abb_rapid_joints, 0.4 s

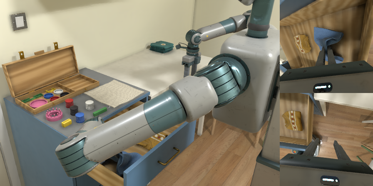R joints 96 68 -109 125 -96 77 -123, 465 -368 881, 0 1 -100, -1 -100 -1, 66. L joints 54 52 -86 104 84 -48 -135, 511 187 696, 0 -50 -86, -3 86 -50, 10. Torso joints 693. Base. Camera -197 928 1548, 55 -70 -46, -78 -62 1
T_ROB_R: MoveAbsJ [96.2,68.5,-109.5,125.3,-96.0,77.1,-122.6], vmax, fine, tool0;
T_ROB_R: g_MoveTo 65.9;
T_ROB_L: MoveAbsJ [54.2,52.4,-86.4,103.7,84.5,-48.2,-134.6], vmax, fine, tool0;
T_ROB_L: g_MoveTo 9.7;
Set_torso [693.4];
Set_base [0.0,0.0,0.0];

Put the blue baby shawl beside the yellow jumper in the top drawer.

T_ROB_L: MoveAbsJ [54.8,50.8,-87.6,103.5,80.7,-50.0,-130.9], vmax, fine, tool0;
T_ROB_L: g_MoveTo 1.3;
